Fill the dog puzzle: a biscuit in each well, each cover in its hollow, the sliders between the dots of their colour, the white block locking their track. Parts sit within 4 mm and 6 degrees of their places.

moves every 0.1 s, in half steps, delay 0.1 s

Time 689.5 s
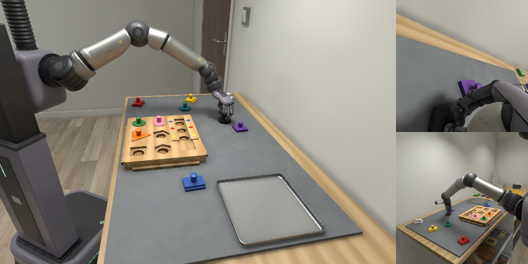C529 R528603476500600500575500433012t513526603i520552605m506551605r491534553e442525480

hold
R498494500
R498486500i500499500r500501499e502494488
R498472500
R498460498
R498454500
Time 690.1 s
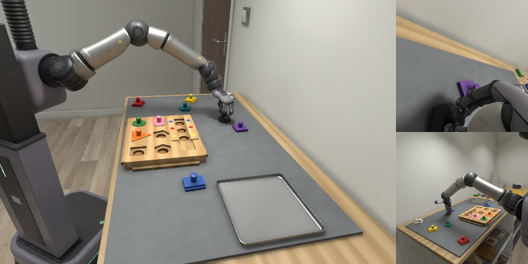C529 R528601476500600500575500433012t513526604i520551605m506550605r491535551e442524478

R498456500
R498468500
hold
hold
hold
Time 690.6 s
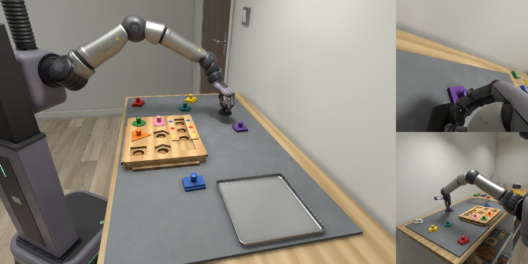C529 R528593476500600500575500433011t513526604i520551605m506550605r491535551e441521477

R490490490498508500500
R479484479498514498500
R463484457496526496500
R446490438496534496500
R431494420494540496500
